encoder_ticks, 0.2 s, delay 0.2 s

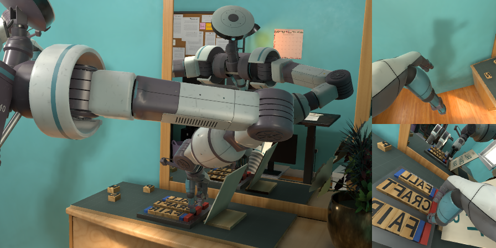R joints 102 77 -107 121 28 -54 84, 609 -397 58, 0 -1 -100, 97 -23 0, 24, tips 21 26 153, 22 86 154, 9 55 79. L joints 98 57 -41 114 65 -99 43, 703 304 485, 0 0 -100, -100 0 0, 119, tips 22 14 152, 30 -130 154, 6 -130 154. Torso joints 448. Camera -969 -748 649, 95 24 -17, 25 -97 3
3204,2920,833,3425,2369,1428,3001,24,21,26,153,22,86,154,9,55,79,3163,2695,1578,3345,2786,921,2535,119,22,14,152,30,-130,154,6,-130,154,448

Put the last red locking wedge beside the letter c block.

3199,2918,832,3422,2363,1431,3006,9,22,43,149,25,68,150,9,55,79,3163,2695,1578,3345,2786,921,2534,119,22,14,152,30,-130,154,6,-130,154,448
